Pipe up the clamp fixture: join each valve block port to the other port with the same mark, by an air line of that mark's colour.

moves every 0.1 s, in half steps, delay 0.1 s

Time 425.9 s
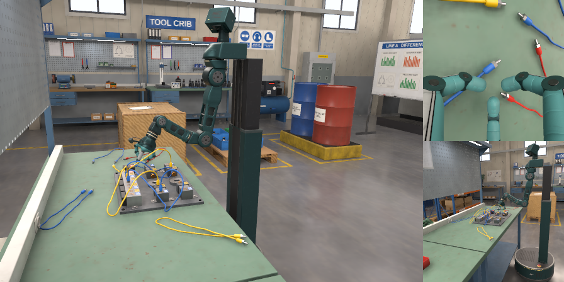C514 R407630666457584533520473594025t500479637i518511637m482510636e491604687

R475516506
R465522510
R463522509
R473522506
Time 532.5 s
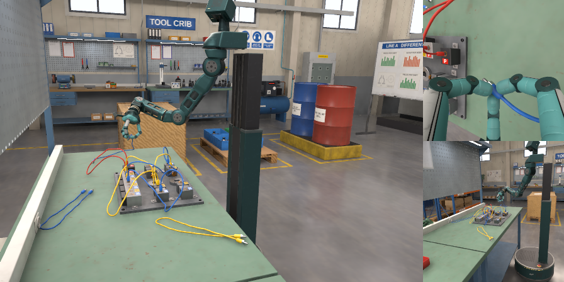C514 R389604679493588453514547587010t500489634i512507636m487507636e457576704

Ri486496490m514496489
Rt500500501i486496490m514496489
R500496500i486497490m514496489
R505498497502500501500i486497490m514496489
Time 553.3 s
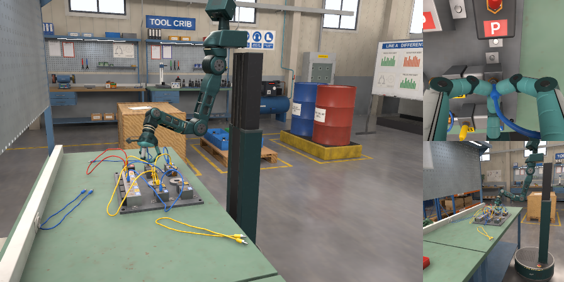C514 R424624632500600500525500597008t500489636i511507636m489506636e484586680

R501514503501500498500
R501520503t500513490i481489484m518490485
R503524503503500497500t500514488i479488481m520489482
R503528503t500516487i477487478m522487479
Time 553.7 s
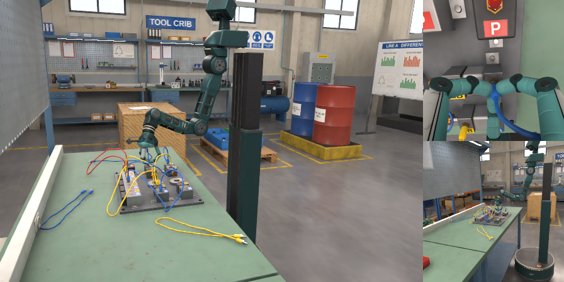C514 R424625632500600500525500597008t500489635i512507636m489506635e483586680

R505532504504500495500t500517486i476487477m523487478
R504530506
R506536506
R506536506504500495500
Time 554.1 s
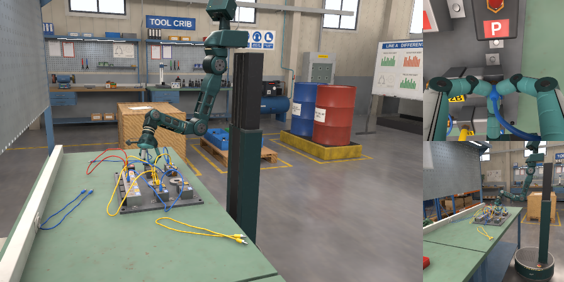C514 R424626632501600500525500597008t500489635i512507635m489506635e483586680

R506532506504500495500
R503518505501500498500
R503506503500500500500
R501504503
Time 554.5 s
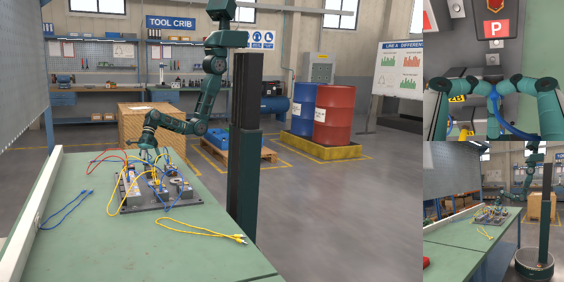C514 R424626632501600500525500597008t500489635i512507635m489506635e483586680

hold
hold
R500500500
hold
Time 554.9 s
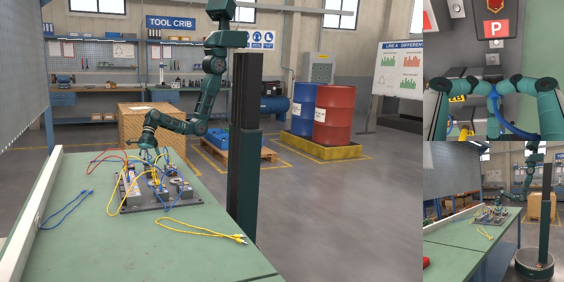C514 R424626632501600500525499597008t500489635i511507635m489506635e483587680

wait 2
Rt500514489i480488483m519489483
Rt500506496i491495494m508495494
Rt500499500i499500500m501500500
Ri501500500m499500500
Rt500498500i502501500m498501500
Rt500498500i502501500m498501500
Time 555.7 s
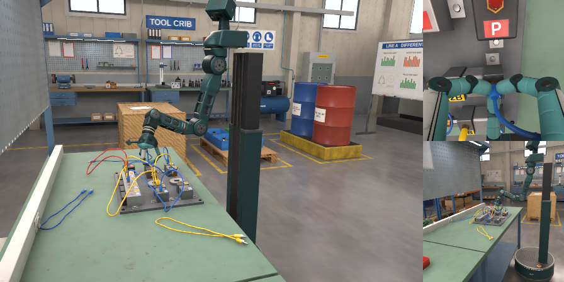C514 R424626632501600501525499597010t500487636i512507636m489507636e483586680

Rt500494500i504503500m496503500
Rt500491500i507504500m493504500
Rt500493501i505503501m494503501
hold
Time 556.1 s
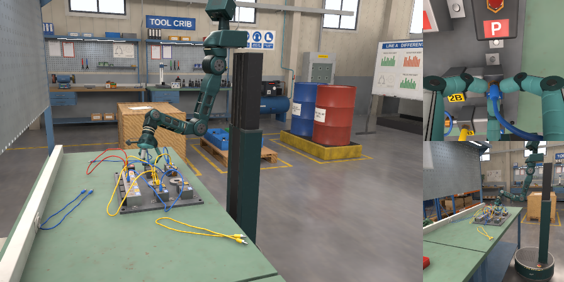C514 R424626632501600501525499597023t500480636i518510636m483510636e483586680

R500496500
R499476502
R501448503
R501418503500502500500
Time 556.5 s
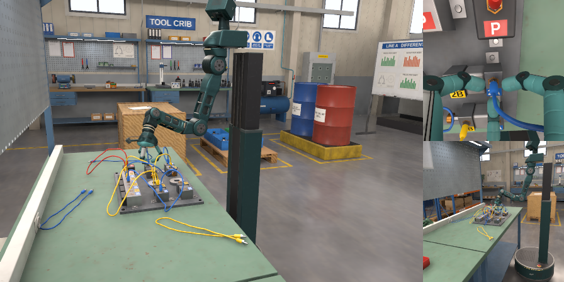C514 R424622632501600500525499597027t500478637i519511637m481511636e483586680

R501396503
R498388506500506500500
R494390513500510500500
R478402535500520500500
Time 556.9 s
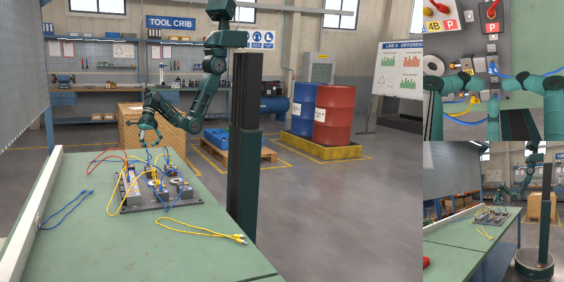C514 R424600633500600500529500596027t500478637i519511637m481511636e476584676

R462420559501528498500
R445450577501528498500
R436474584500524500500
R444490574502516501500
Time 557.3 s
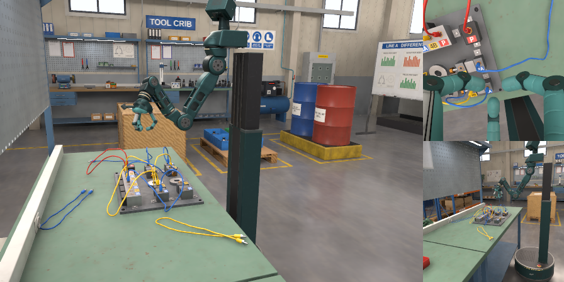C514 R415585647500600499546500589027t500478637i519511637m481511636e464578676

R459498554
R479500527502502501500
R494500506
hold
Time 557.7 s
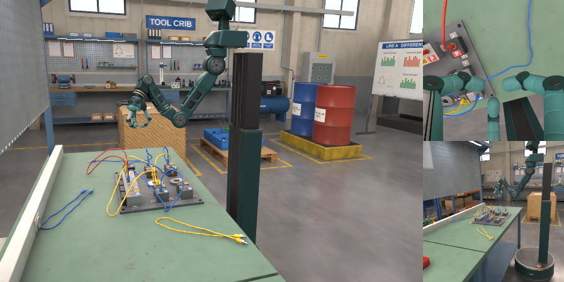C514 R407584656500600500551500586027t500478637i519511637m481511636e459576681

hold
hold
B500500498
B500500493
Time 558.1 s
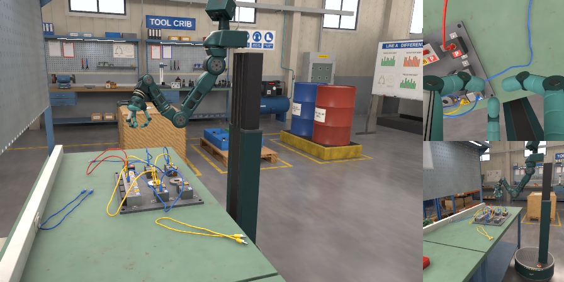C514 R407584656500600500551500586027t500478637i519511637m481511636e459576681

B500500487
B500500481
B500500475
R499500502 B500500470
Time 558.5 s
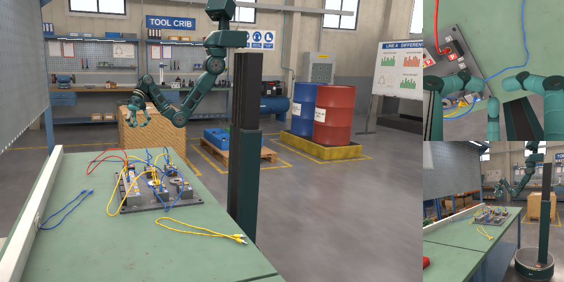C514 R405584661500600500555500584027t500478637i519511637m481511636e458576683

B500500466
R499500502 B500500461
B500500456
B500500451
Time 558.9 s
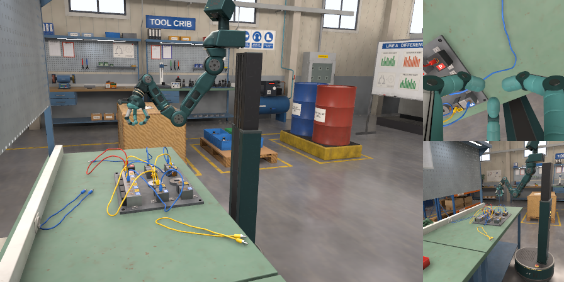C514 R402584675500600500563500577027t500478637i519511637m481511636e457576690

B500500447
B500500443
R501500503 B500500439
B500500435
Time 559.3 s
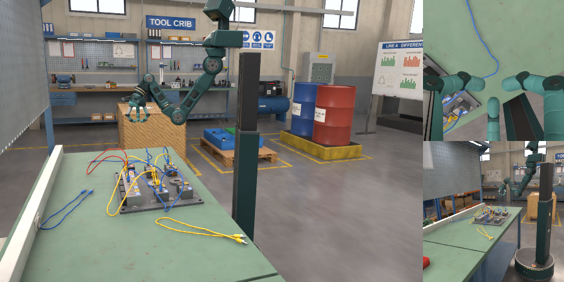C514 R400584695500600500576500566027t500478637i519511637m481511636e456576701

B500500432
B500500429
B500500425
B500500423
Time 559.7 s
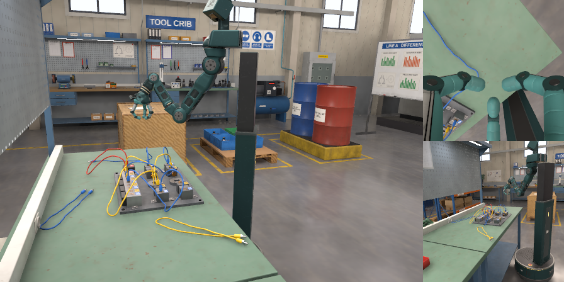C514 R402584722500600500588500548027t500478637i519511637m481511636e458576715

B500500421
B500500419
B500500417
B500500415
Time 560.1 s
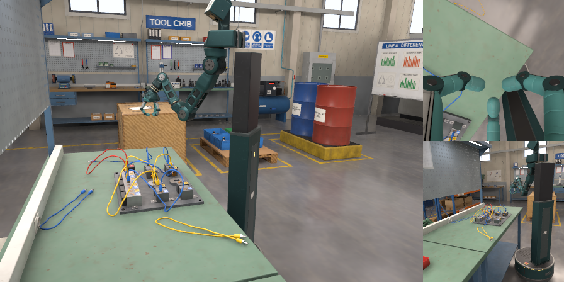C514 R411584750500600500597500525027t500478637i519511637m481511636e464576730

B500500415
B500500414
B500500414
B500500415
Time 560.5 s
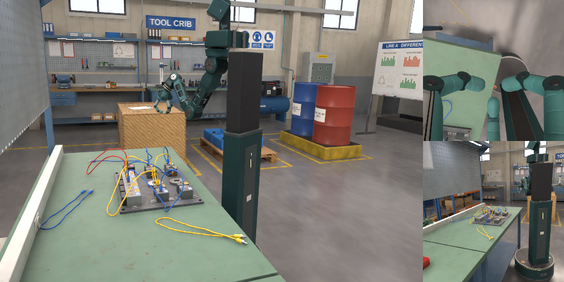C514 R428584778500600500600500499027t500478637i519511637m481511636e474576744

B500500416
B500500417
B500500417
B500500420
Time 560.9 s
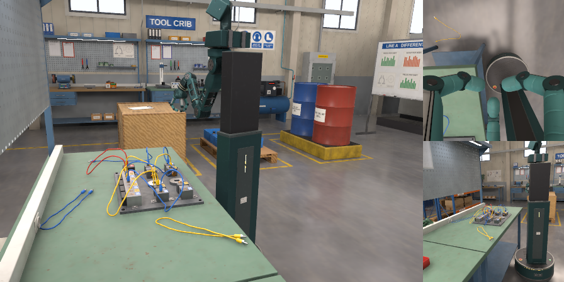C514 R452584799500600500597500474027t500478637i519511637m481511636e487576755

B500500422
B500500424
B500500427
B500500430
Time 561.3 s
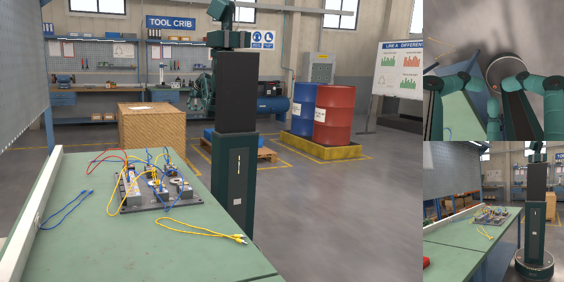C514 R477584813500600500588500452027t500478637i519511637m481511636e502576762

B500500433
B500500437
B500500441
B500500445
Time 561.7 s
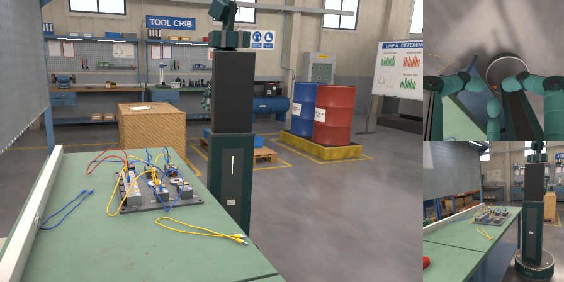C514 R501584820500600500576500435027t500478637i519511637m481511636e515576765

B500500450
B500500454
B500500459
B500500464
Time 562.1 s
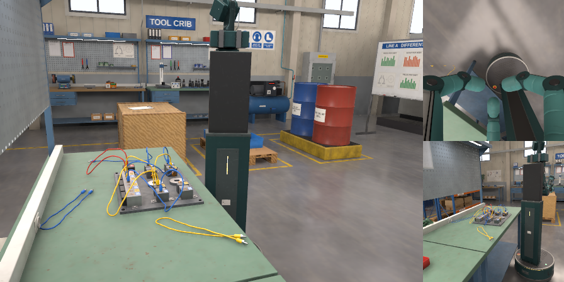C514 R520584822500600500566500424027t500478637i519511637m481511636e526576765

R497500501 B500500469
B500500474
B500500479
B500500484
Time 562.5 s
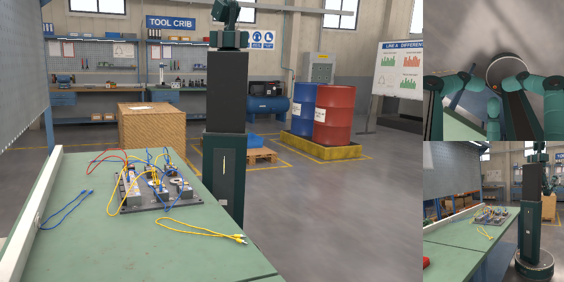C514 R531584822500600500558500419027t500478637i519511637m481511636e532576765

R498498499 B500500490
hold
B505500501
B514500505
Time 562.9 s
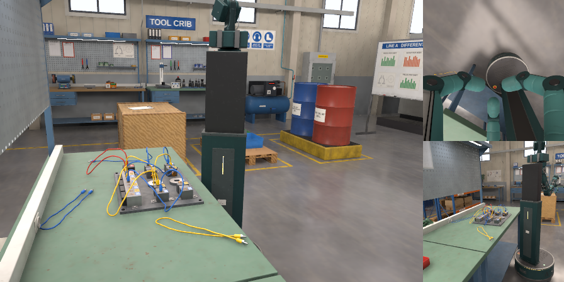C514 R534584821500600500556500417027t500478637i519511637m481511636e534576764

B526500508
B537500511
B547501514
B554501517
